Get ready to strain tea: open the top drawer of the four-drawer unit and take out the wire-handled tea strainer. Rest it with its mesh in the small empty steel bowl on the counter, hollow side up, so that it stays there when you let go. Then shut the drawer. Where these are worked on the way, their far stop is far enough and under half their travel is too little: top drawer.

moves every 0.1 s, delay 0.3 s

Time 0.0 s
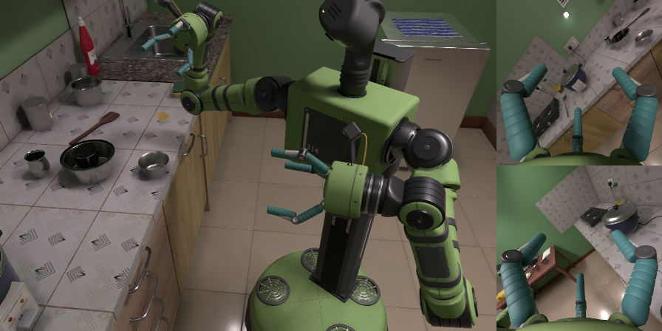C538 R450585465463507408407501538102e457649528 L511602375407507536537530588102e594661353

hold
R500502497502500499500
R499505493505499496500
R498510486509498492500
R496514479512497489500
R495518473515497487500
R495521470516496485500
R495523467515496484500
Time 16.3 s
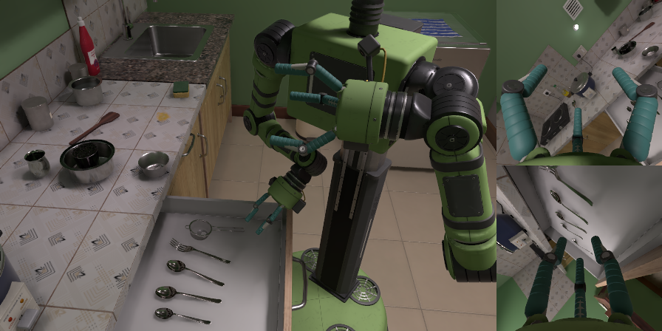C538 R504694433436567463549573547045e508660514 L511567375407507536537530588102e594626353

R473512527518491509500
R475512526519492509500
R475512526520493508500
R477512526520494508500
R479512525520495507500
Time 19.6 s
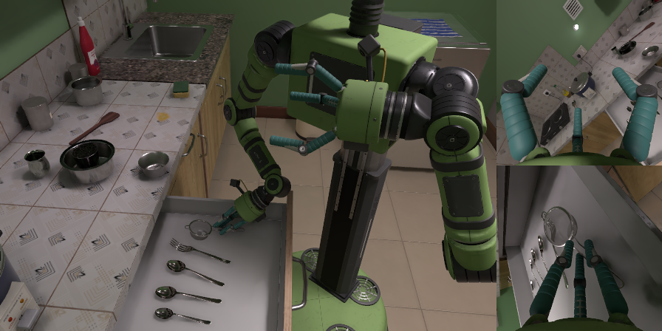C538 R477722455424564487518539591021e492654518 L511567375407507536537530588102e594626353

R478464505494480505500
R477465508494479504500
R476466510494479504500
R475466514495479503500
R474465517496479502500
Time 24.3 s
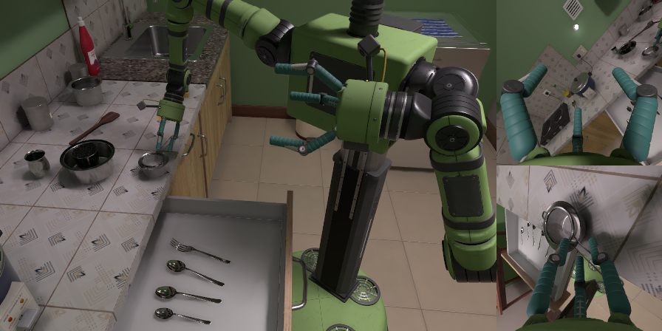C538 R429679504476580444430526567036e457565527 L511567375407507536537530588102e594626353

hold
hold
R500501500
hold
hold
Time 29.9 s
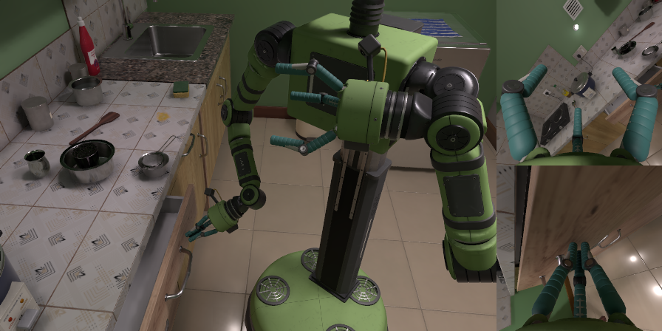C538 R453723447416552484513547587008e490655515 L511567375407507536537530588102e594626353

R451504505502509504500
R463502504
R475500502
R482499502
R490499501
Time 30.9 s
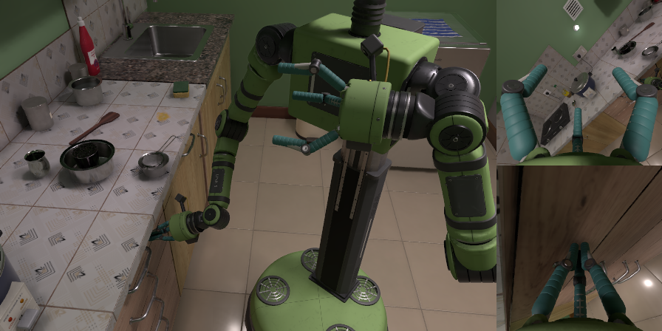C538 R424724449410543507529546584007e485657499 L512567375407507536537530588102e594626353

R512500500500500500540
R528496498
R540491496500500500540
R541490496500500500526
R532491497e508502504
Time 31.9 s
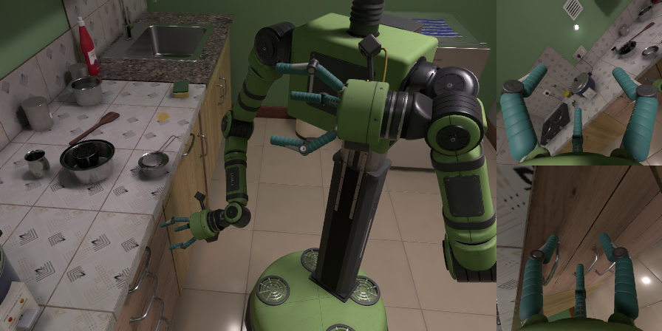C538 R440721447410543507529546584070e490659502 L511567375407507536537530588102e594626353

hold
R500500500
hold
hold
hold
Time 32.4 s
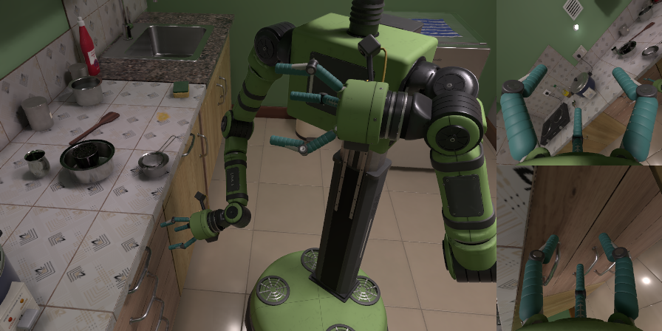C538 R440721447410543507529546584070e490659502 L511567375407507536537530588102e594626353

hold
hold
hold
hold
hold
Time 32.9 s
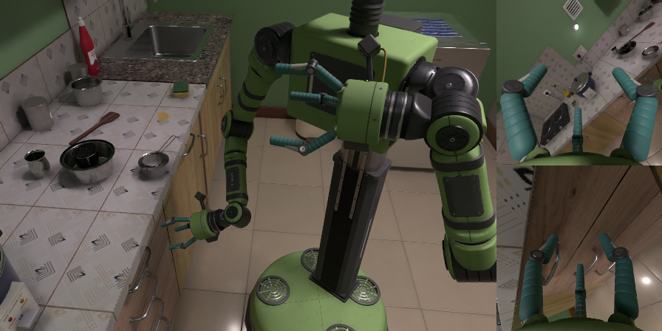C538 R440721447410543507529546584070e490659502 L511567375407507536537530588102e594626353

done
